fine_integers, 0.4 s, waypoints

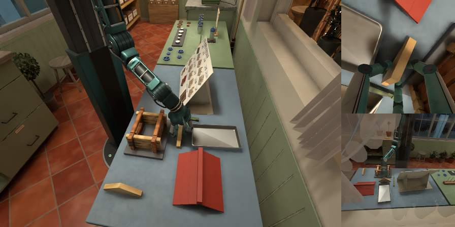R 449 1 35, -1 0 -100, -87 -50 1, 32, tips 0 -24 153, 21 12 153, -21 12 152. Base. Camera 747 -400 666, -46 53 -71, 77 63 -3
44854,132,3456,27124,-15746,-64,3185,0,-2428,15264,2122,1225,15267,-2068,1194,15247,0,0,0

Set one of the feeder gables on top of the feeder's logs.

44759,133,3150,27257,-15562,-7,2107,0,-2372,15291,1490,849,15258,-1488,890,15240,-1,0,0
